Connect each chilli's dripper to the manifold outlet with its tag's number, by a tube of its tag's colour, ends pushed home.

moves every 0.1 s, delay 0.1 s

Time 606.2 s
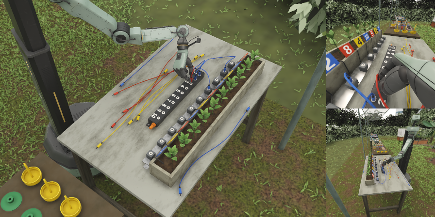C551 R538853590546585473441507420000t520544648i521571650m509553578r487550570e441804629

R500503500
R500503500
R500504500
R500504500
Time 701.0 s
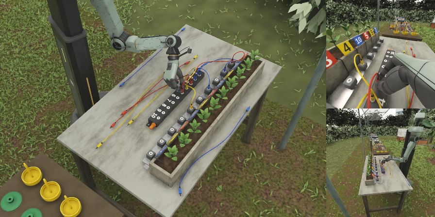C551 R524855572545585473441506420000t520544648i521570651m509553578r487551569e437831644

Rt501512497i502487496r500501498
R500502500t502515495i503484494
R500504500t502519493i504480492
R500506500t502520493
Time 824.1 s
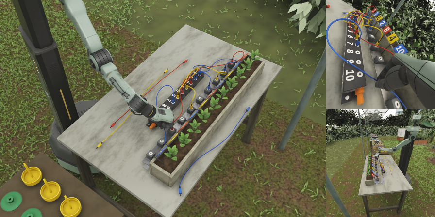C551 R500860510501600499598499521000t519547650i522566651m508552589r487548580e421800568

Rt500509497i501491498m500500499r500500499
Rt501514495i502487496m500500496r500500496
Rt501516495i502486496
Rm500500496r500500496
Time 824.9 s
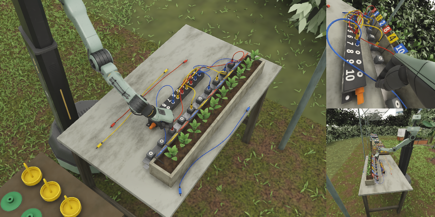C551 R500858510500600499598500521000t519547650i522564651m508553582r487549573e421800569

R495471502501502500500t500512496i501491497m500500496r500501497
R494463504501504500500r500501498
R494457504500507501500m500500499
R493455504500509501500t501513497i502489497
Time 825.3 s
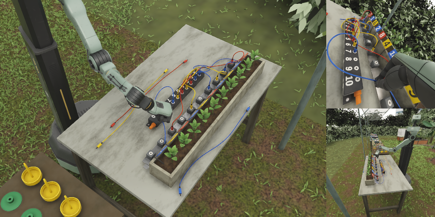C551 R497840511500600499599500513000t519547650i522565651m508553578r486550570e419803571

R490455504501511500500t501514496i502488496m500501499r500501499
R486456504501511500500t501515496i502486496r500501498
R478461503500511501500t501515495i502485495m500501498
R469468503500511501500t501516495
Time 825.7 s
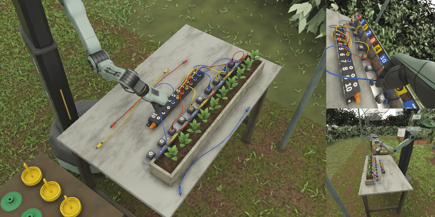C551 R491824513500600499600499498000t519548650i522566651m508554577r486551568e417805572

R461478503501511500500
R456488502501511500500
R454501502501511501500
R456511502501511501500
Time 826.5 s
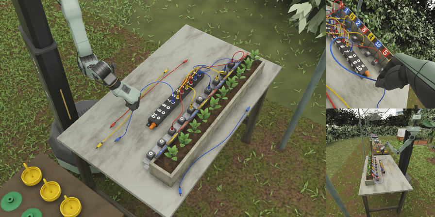C551 R461835516500600500593500462000t519548650i522566651m508554576r486551568e398822586

R502546507500511501500
R505546508500511500500
R507544511499511500500
R509541514499510500500
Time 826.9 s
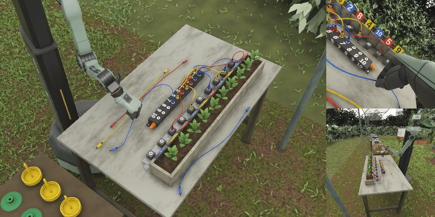C551 R463855520500600500585500447000t519548650i522566651m508554576r486551568e395828599

R510534515499506500500
R511527516
R510519514500501499500
R507513510t501515495
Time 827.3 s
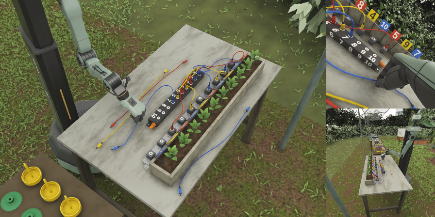C551 R467866526500600500582500443000t519548650i522566651m508554576r486551568e393831607

R504506505t501508497i502492497m500499503r500499502
Rt500494499i499506500m500500507r500498507
Rt500484499i498515500m500499512r500498510
R500500500t500482499i498517499m500498509r500500508
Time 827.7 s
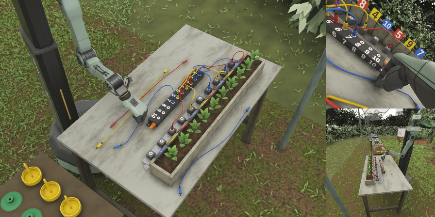C551 R468867527500600500582500443000t519543649i521571651m508553583r487549574e392831608

Ri499512499r500499506
Rt500495500i500504499m500500502
Rt500499500m500501502
hold
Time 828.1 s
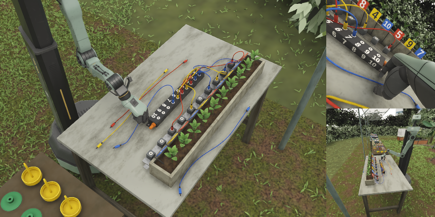C551 R468867527500600500582500443018t519530649i520582650m508552589r487548580e392831608

R500498500
R500496500
R500493500
R499491500
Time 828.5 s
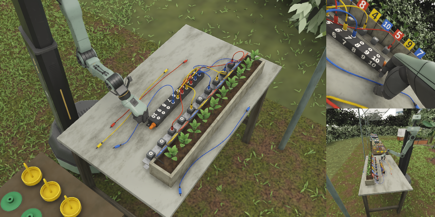C551 R468865527500600500582500443018t519531649i520582650m508553590r487548580e393831608

R500486500
R500481500
R500479500
R500480500
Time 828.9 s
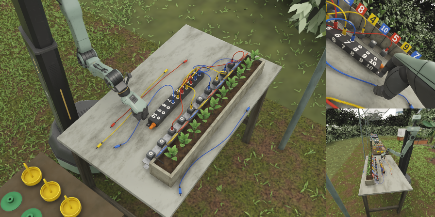C551 R468856527501600500582499443018t519531649i520582650m508553590r487548580e394830606

R500487500
hold
hold
R493500487491505507500t500502500i500499500
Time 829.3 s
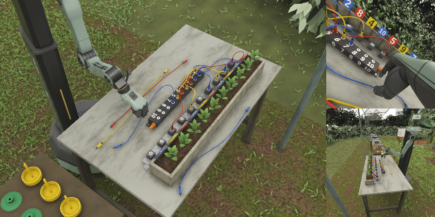C551 R467854526499600498582500442018t519531649i520582650m508553590r487548580e394830605

R485500475481511514500t500506500i500495500
R483500471478512517500
R483501471479512518500t500505500i500495500
R484501470480513519500t500502499
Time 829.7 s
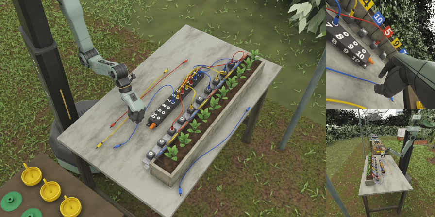C551 R460854514475593474571500430010t520536649i521577650m508553590r487548580e397830608

R484502469480513520500t500509498i501491498m500500497r500500498
R484503468481512521500t500501500i500499500m499500500r500500499
R485503468482512521500t501506499i501494498m500500498r500500498
R485505469484512521500t500496501i500503501m500500501r500500501
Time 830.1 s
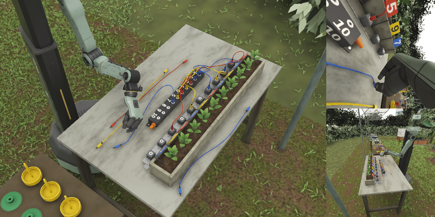C551 R451855499443571459556499418003t520541648i521572649m508553589r487548579e404827605

R485507470487510519500m500500501
R487509473490508515500
R490513481494504509500
R493516489
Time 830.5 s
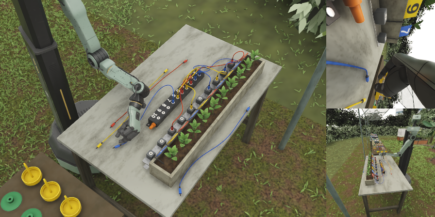C551 R445858488424550459546498411007t519538648i521574650m508553590r487548580e411823598

R496510495
hold
hold
R500502500
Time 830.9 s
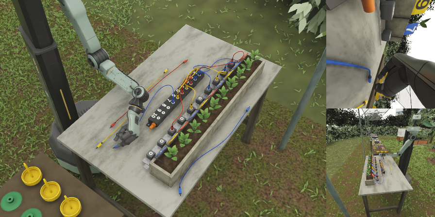C551 R444861487424550459547498412007t519538648i521574650m508553590r487548580e410823597

R500507499500501499500
R500512499500502499500
R500514499500502499500
R500514500500502499500
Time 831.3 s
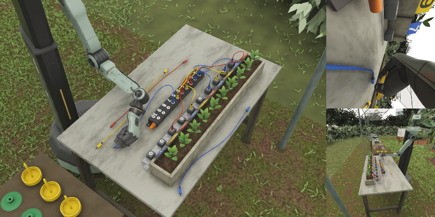C551 R443865486423551460544497410007t519538648i521574650m508553590r487548580e412822596

R500512500
R500509500t500502500i500499500
R500506500
Rt501506499i500496499m500500498r500500499
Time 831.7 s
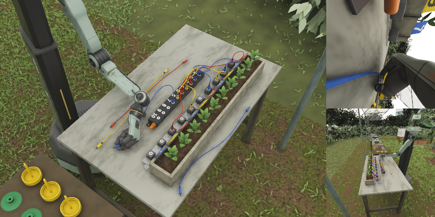C551 R444868486423551461543496410006t519538649i521574650m508553590r487548580e413821595

R499505501t502509498i502492498m500500496r500500496
Rt502510497i502490497
R499505501m500500496r500500496
R499504501m500500496r500500497
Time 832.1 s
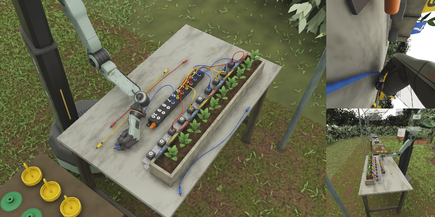C551 R444868486423551460544496410000t519545647i521573650m508553586r487548576e413821595

R499502502t501504499m500500496r500500497
R499499502m500500496r500500497
R499495501m500500496r500501497
R499489500r500501497
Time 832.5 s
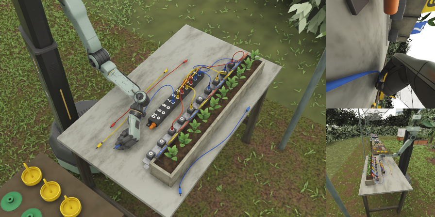C551 R443867486423551461544497410000t520544647i522571649m508553580r487549571e412821595

R500485500t500503499i500496499m500500497r500501497
R500483500t499500500i500498500r500501498
R500483500m500500499r500501500
R500490500t500501500m500500501r500501501
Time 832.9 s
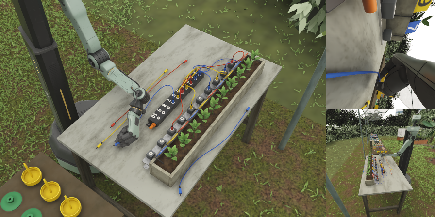C551 R444860486424551461544497410001t519542648i522571650m508553578r487550569e411822596

R500497500t500503499m500500502r500500502
hold
Rm500500502
Rt500502500r500500501
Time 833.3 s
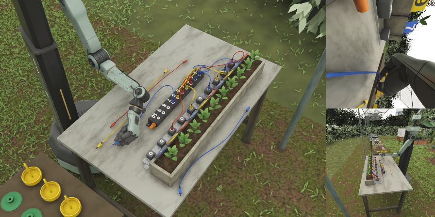C551 R443860486423551461544497410000t519543648i522571650m508553580r487550571e412822596

R499498499t500503500i500497499
R497492489i500496499
R496484478501501499500t501504499m500500499r500500499
R499480472504507493500
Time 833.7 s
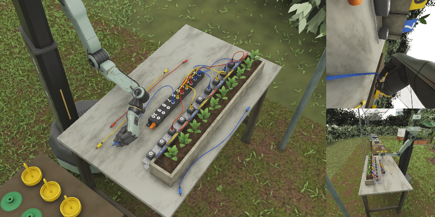C551 R442855480423553463542497409000t519543648i521571650m508553580r487550571e413820592

R503479470506513486500t501505499i501496499
R507480471507517481500i501495499m500500499
R511482474507519478500t500506498i501494498m500500498r500501498
R513483477505520476500t500507498i501492498m500501497
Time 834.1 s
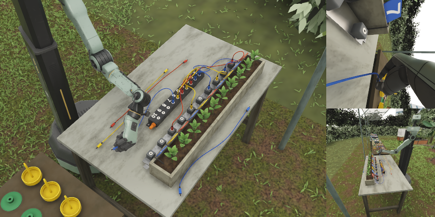C551 R447848469437577489515498401000t520543648i522570650m508553578r487551570e421805575

R515485479503520476500t501509497i501491497r500501498
R517488482501520476500t501510497i501490497
R518489485499520476500t501511496i501489496m500500499r500501499
R520491489498520476500
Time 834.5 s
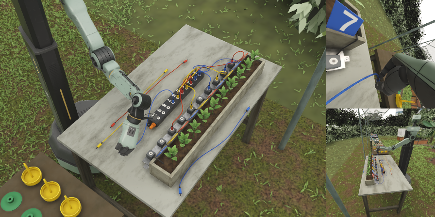C551 R456844462468595505483499401000t519544648i521570650m508554576r487552568e426788561

R522492493496520477500i502489497
R522493498494520477500t501511497
R523496504492520478500
R522499510490520479500t501509498i501491497r500500499
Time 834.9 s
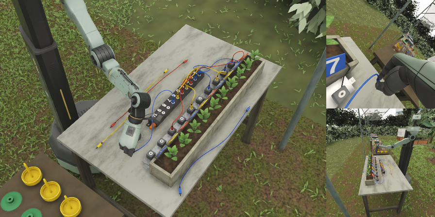C551 R467842462503600499453501411000t519544648i522570650m508554576r487552568e426786560

R522500514489520479500t501511497i501490496
R522503517487520480500t501509497i501491497
R522505519486520482500t502511497i502490497
R521510519487519485500t502511496i502489496
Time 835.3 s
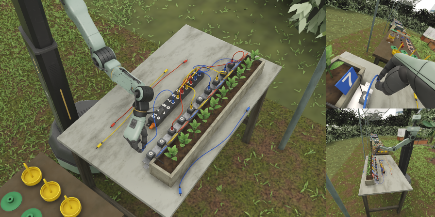C551 R478843468528593475429502430000t519544648i522570650m508554576r487552567e426799571

R520515516488516488500t502509497i502491497
R514520510493509493500t501508498i501492498
R506521505t501504499i500496499
R501513501t501505499m500500501r500499501
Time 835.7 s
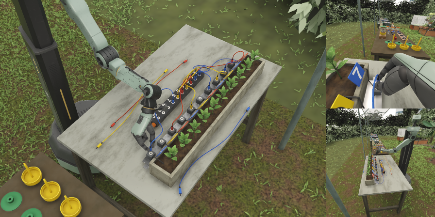C551 R483850471532587463422503438000t519544648i522571650m508554576r487552567e428802577

Rt501504499r500499502
Rm500500502
Rr500500502
R500500500500500499500
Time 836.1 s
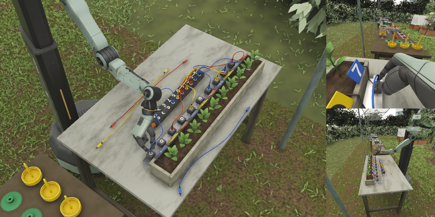C551 R484851471532587464422503438000t519543648i521571650m508554578r487551569e428802577

R499502500499500496500t501506498i501494498
R498503500499500494500
R498504501
R500503500
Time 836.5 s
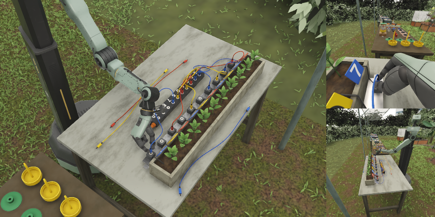C551 R483852471537585463422507438000t519544648i521570650m508554578r487551570e425805578

R500505500
R500504500
hold
R500502501t501507498r500500499
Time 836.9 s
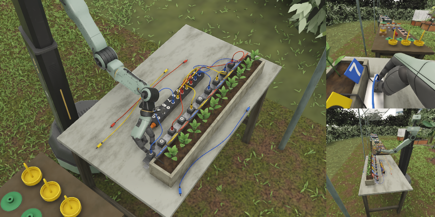C551 R483853471537585463422507438000t519544648i522570650m508554578r487551570e425805578

Rt501508498i501492498m500500499
Rt501509498i501491498r500500498
Rt502512496i502488496m500500498
R500504500t502517494i503483494
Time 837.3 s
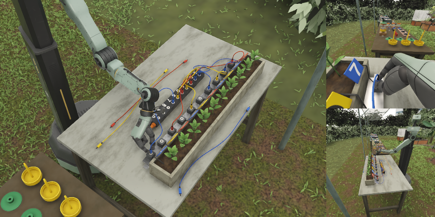C551 R483854471537585462422507438000t520544648i522570650m508554577r487551568e425805578

R500506501t502518493i503482493
R500507501t502518494
R500507501r500501500
R500507501
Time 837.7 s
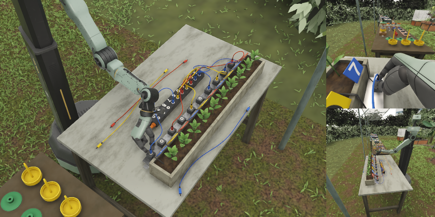C551 R483855471537585462422507438000t520545648i522569650m508554576r487551568e425805578

hold
hold
R501502500
R501499500t501514496i502487496
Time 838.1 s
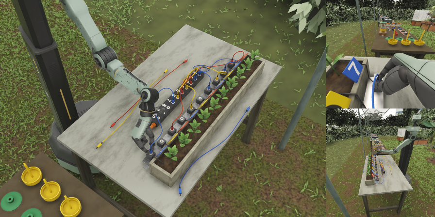C551 R483855471537585462422507438000t520545648i522569650m508554576r487552568e425805578

Rt501505499i501496499
Rt501500500i500501500
Rt500499500
hold
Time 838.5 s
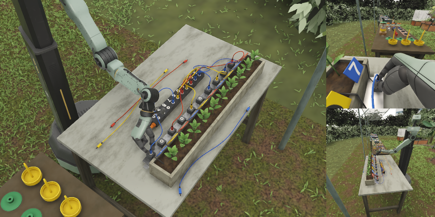C551 R483854471537585463422507438001t519543649i521572650m508554576r487552568e425805578

Rt500499500i500500499
Rt500498499i499501499
hold
R500499500
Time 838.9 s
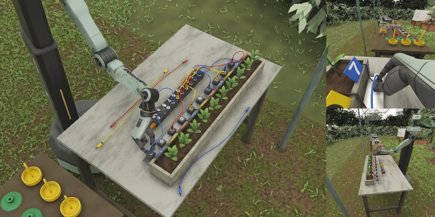C551 R483855471537585463422507438003t519541648i521572649m508554576r487552568e425805578

R501495499499500502500m500500501r500500501
R502490499499500504500t500499501i500500501m500501504r500498505
R502489499499500504500t500499501i500501501m500500505r500497507
R502490499499500504500t500499501m500499504r500497508
